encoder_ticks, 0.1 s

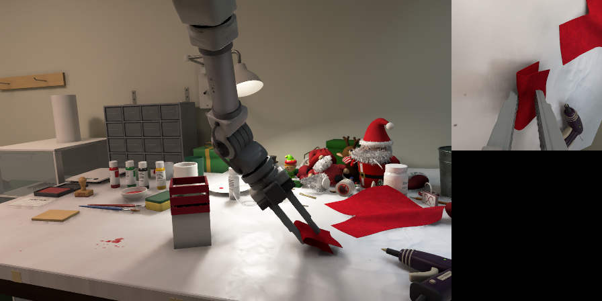R joints -32 65 12 81 103 -43 35, 580 291 33, 53 -26 -81, 72 -36 59, 22. Torso joints 304. Camera 173 -181 302, 44 89 -16, 89 -45 -4
1689,2792,2184,2975,3223,1556,2445,22,304

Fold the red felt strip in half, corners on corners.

1690,2791,2189,2975,3230,1551,2437,42,304
